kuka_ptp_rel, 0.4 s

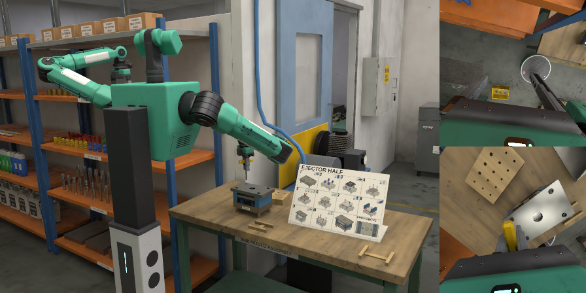R joints 53 25 -65 93 -125 98 90, 589 -100 221, 3 -3 -100, -53 -85 1, 15. L joints 42 123 -18 120 125 -100 17, 301 504 642, 0 0 -100, 0 -100 0, 110. Torso joints 866. Base. Camera -1069 -1122 773, 79 57 -22, 58 -82 -4

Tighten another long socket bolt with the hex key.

R: PTP_REL {A1 3.93, A2 2.23, A3 -5.91, A4 2.55, A5 4.94, A6 -2.72, A7 -34.14}
R: GRIP(0.0)
